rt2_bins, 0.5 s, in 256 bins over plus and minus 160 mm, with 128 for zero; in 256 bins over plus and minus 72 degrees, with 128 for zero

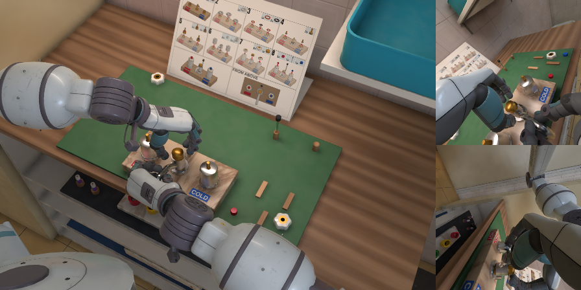R 514 280 109, 60 47 -65, -47 86 19, 7, tips 21 41 153, 30 70 154, 6 67 150. L 594 311 112, 2 1 -100, -97 25 -1, 41, tips 18 -25 153, 34 -86 154, 9 -86 155. Base. Camera 237 -276 1043, 38 46 -80, 76 -65 -1

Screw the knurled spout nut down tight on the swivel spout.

0 128 128 128 128 128 128 255 128 130 128 128 128 128 128 128 128 128 128 128 128 129 168 180 128 116 127 128 128 128 128 128 128 128 128 128
